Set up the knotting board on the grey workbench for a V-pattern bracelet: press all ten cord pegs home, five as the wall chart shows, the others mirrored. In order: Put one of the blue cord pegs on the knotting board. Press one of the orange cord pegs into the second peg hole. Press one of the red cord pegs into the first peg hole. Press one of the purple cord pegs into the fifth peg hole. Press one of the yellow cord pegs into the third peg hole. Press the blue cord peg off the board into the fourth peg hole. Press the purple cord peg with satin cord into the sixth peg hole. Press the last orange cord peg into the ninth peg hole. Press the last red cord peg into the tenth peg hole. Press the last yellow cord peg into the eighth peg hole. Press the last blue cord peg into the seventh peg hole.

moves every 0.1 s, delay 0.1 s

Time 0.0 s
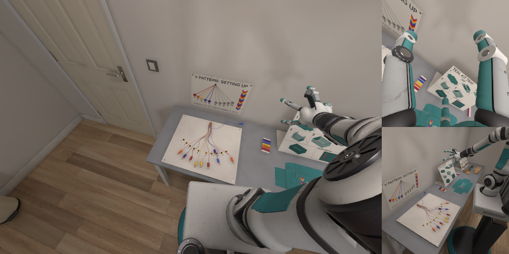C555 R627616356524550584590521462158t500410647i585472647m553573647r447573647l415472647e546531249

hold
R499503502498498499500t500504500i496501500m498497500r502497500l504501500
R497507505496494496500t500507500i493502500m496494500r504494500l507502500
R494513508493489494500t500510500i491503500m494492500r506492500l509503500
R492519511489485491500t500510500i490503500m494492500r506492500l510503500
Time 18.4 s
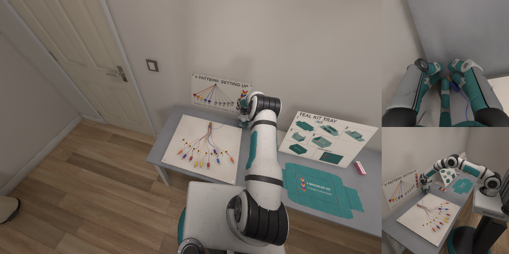C555 R612723414532595500406532507027t500479646i520494647m513517647r487517646l480493646e573600336

R502501497500511512500
R502501497501510510500
R502500498501508508500
R502500498501506505500
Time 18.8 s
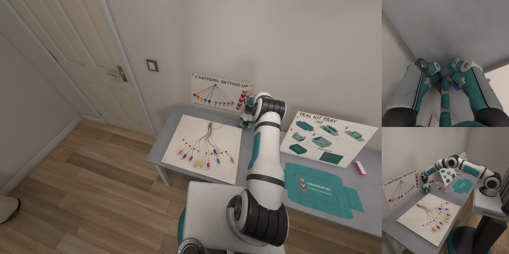C555 R612723413516599496404516523027t500479646i520494647m513517647r487517646l480493646e578602335

R501500498501504503500
hold
hold
R500499499
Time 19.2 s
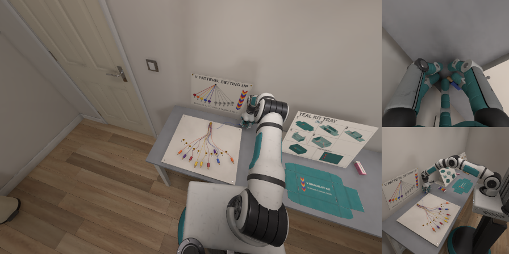C555 R613724412512599497405512528026t500479646i520494647m513517647r487517646l480493646e579603335

hold
hold
R501499500499496501500
R501499500499492502500
R501499501499491503500
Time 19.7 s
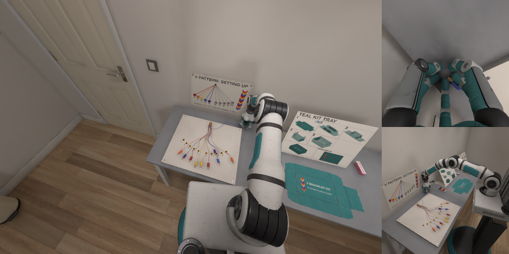C555 R613724413510599496403511522026t500479646i520494647m513517647r487517646l480493646e579604335

R502499501498492503500
R501500500499495502500
hold
hold
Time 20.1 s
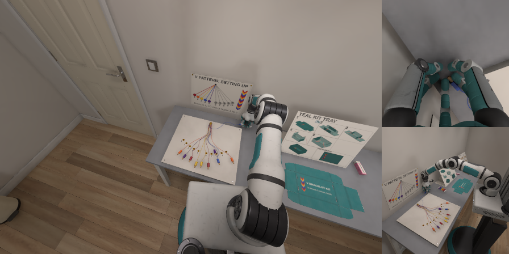C555 R613724413508600496401508514026t500479646i520494647m513517647r487517646l480493646e580605335

Rt500501500i498500500m499498500r501499500l501500500
Rt500505500i495501500m497496500r503497500l504501500
hold
Rt500504500i496502500m497497500r503496500l504502500
Rt500501499i497501498m498498498r501498499l502501499
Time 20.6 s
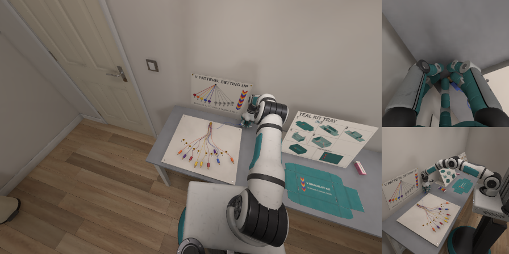C555 R613724413508600496401508514019t500483646i516494647m511514647r489515647l483494646e580605335

Rt500503497i494502496m495494495r504495496l505502496
Rl505502496
R499499499t500504499i495502498m495495497r505495497l505502498
hold
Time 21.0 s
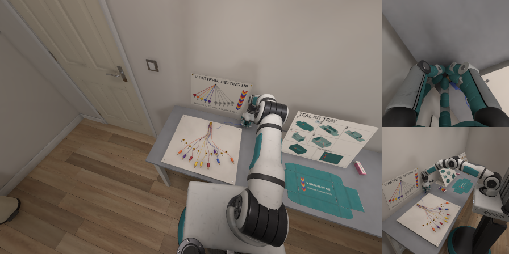C555 R613724413508600496401508514013t500486644i511496644m509510644r490511644l488496643e580605335

Rt500502500
Rt500499501i500500501m498500500r502500500l499500501
Rt500499500
hold
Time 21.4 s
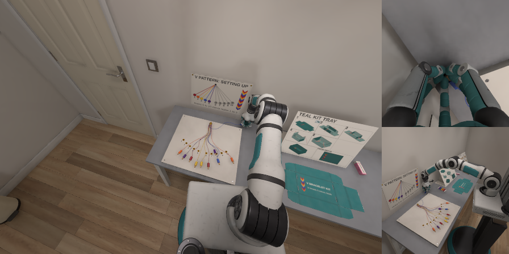C555 R613724413508600496401508514013t500486645i511496645m510510645r490511645l488496645e580605335

Rt500498501i503499501m499503501r501502501l498499502
Rr502503501l498499502
Rm499503501r502503501
hold
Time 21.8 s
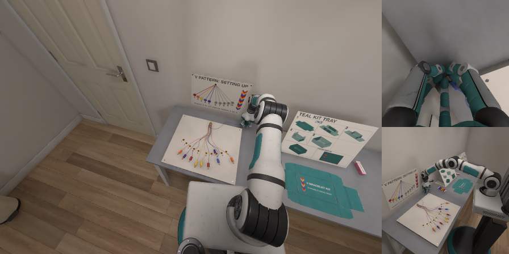C555 R613724413508600496401508514016t500485646i514495646m510513647r490512647l486495646e580605335

Rr502501501
Rm498501500r503501500
R500499499m497500500
R500497498
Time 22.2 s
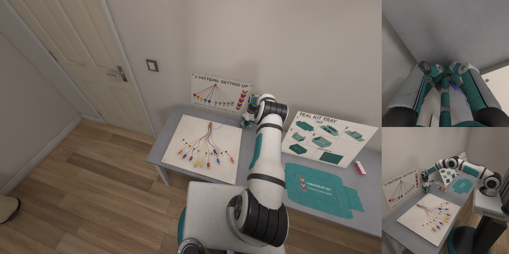C555 R613724413508600496401508514017t500484646i514495646m511514647r490513647l485495647e580605335

R499494498
R499491498
R499488497m496499499
R499485495r503499499
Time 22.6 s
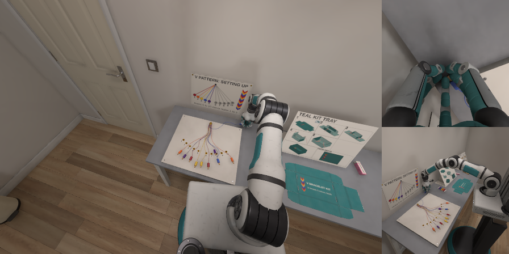C555 R612721413508600496401508514017t500484646i514495646m510514648r490514647l485495647e579602335

R499483493m496498498
R498482492
R498483492
R498487493m496499498
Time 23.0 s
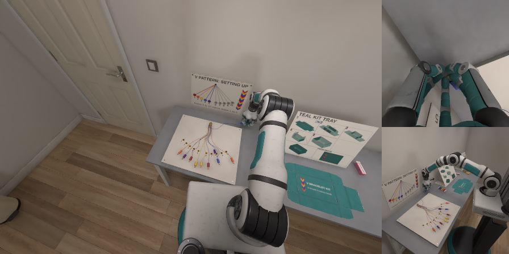C555 R612714410508600496401508514016t500484646i514495646m510513647r490513647l485495647e579593333

R499491494m496499498r504499498
R499495497
Rr504498498
R500499499
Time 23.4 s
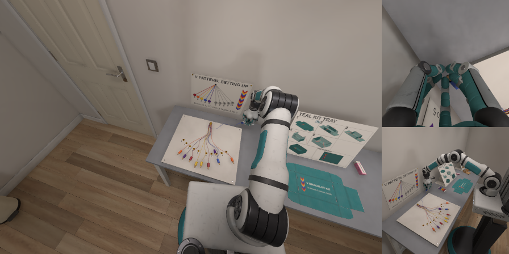C555 R611711409508600496401508514016t500484646i514495646m509512647r490513647l485495647e578591332

hold
hold
Rr505499498
R499499497500501500500
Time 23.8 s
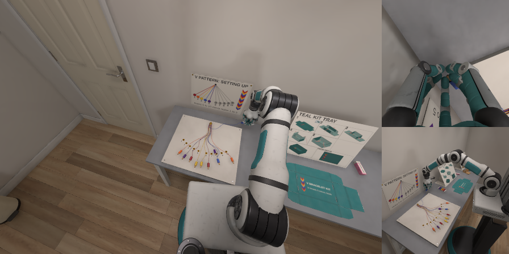C555 R611711408508600496401508514016t500484646i514495646m509512647r490513647l485495647e578591332

R496499492500505500500
R491499484500510499500r505499499
R486499474501514499500
R483499468501516500500m495500499
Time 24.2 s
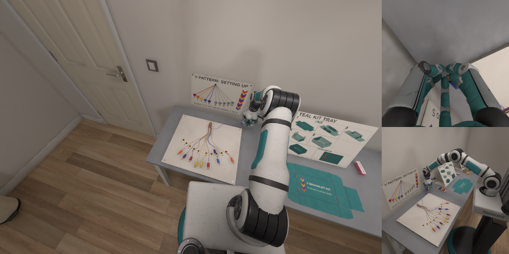C555 R608712404508600495403509524015t500484646i514495646m509512647r490512647l485495647e577585330

R480499464501517500500
R479500462500517500500r505499498
R478500461500517500500
R478500461500517500500m495499498
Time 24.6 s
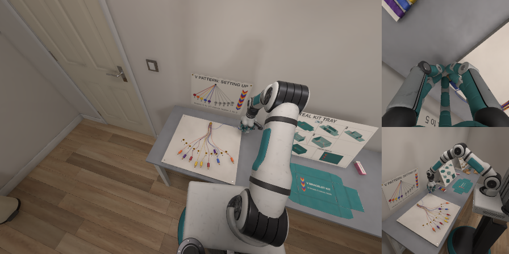C555 R600712388507600494413509548016t500484646i514495646m509513647r490512647l485495647e574573325

R478501461500517500500
R479502461500516500500
R479502461500516500500r506500498
R478503462500517500500
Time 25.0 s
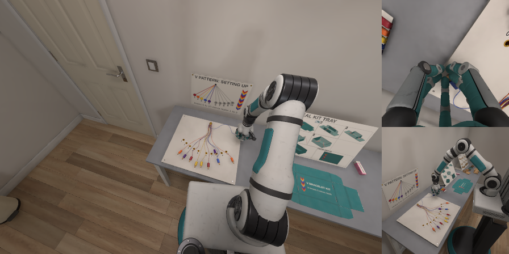C555 R590713371506600493428509569015t500484646i514495646m509512647r491512647l485495647e570565320

R479505464500517500500
R483507469500515500500
R487508476500513500500m495500498
R492508486500509500500
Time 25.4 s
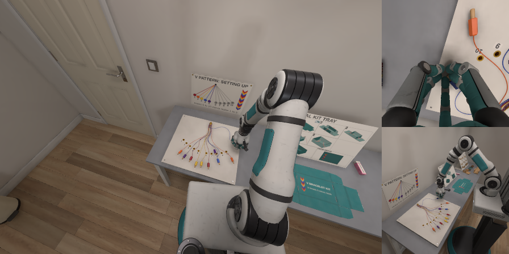C555 R582715357505600493446509584015t500484646i514495646m509512647r491513647l485495647e567562318

R497508494
R500507498
R501504499
Rt500496500i504499500m497503498r503503497l496499500
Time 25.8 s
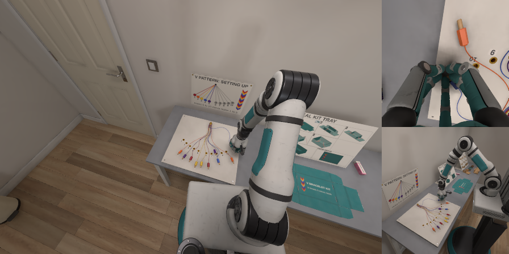C555 R580719355505600492451509587016t500484646i514495646m510513646r491513647l485495647e568563320

R501500498t500493500i508498500m500507498r500507497l493498500
R501499497t500490500i511497500m502511498r497511497l490497500
R501499497t500492500m503511499r496510498l491497500
R502497498m504508500r495508500
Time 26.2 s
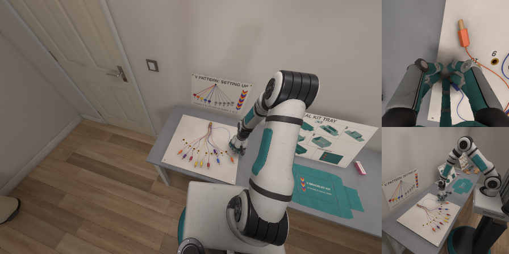C555 R580719354505600492451509587030t500476646i522493646m511520645r489520644l479493646e568563319

R502495497m504503501r496503502
R501489497m503498502r497499503
R501481498r498497502
R502472498m501497501
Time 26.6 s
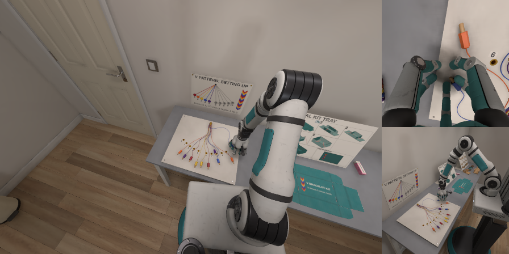C555 R581716354505600492451509587040t500473646i526492646m515524646r484524646l474491646e567560316

R504465497
R506464497
R508469497
R508479497
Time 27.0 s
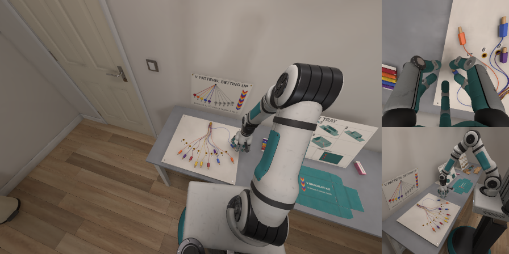C555 R583701353505600493451509587039t500473646i526492646m516522646r484522646l474491646e566550307

R505490498
hold
hold
hold
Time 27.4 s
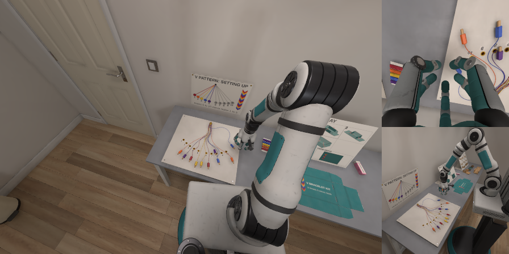C555 R585698352504600492451509587038t500473646i526492646m516522646r484522646l474491646e566549305

R500499499t500497502i505498502m502502502r498502502l496499502
Rt500482505i525492506m511515505r490514505l481494505
Rt500464506i548484504m522530505r477532506l442481501
Rt500447500i567478491m527538501r472539501l423475485
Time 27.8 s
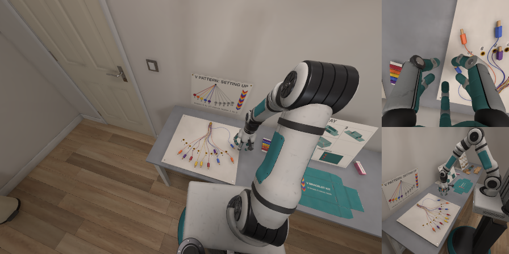C555 R584698352505600492451509587070t500456651i547485652m525534651r475534651l455485652e566549305

Rt500455495i560480482m527538495r473538495l434479479
Rt500472494i543486479m519526494r482525494
Rt500488496
Rt500495499i511497491l494498494
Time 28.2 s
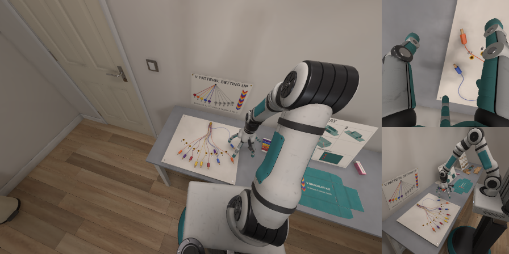C555 R584698352505600492451509587158t500412647i608465633m552571647r448572647l390465632e566549305

Rr499501499
Rt500501500
R503498495500500503500t500511500m498497500r502497500
R508496489499499506500t500513500m495494500r504494500
